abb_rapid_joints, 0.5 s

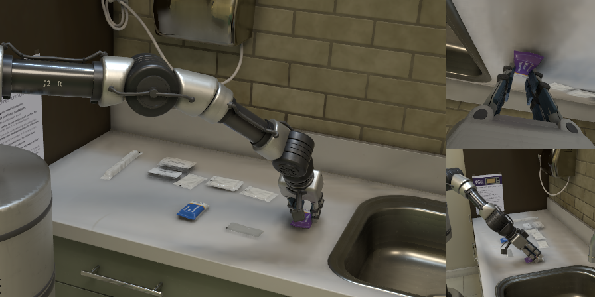R joints 98 87 37 -128 -42 90, 57 -758 33, 47 -46 -75, 70 71 0, 29. Torso joints 210. Camera -1269 42 768, 85 -37 -36, -38 -92 5
MoveAbsJ [98.4,86.7,37.2,-127.7,-42.3,90.4], vmax, fine, tool0;
g_MoveTo 29.4;
Set_torso [210.5];

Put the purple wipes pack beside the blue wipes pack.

MoveAbsJ [98.3,80.6,43.3,-127.5,-42.2,90.3], vmax, fine, tool0;
g_MoveTo 28.7;
